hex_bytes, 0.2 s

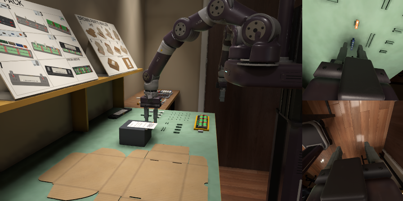R 501 330 1624, 0 100 1, 22 -1 98, 72. L 1 341 1109, 0 100 0, 97 0 -24, 33. Base. Camera 384, 0 21 98, 100 -1 0

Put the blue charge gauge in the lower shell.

8008008008008008003CA7EF8008727FA7F8800B6B800800800
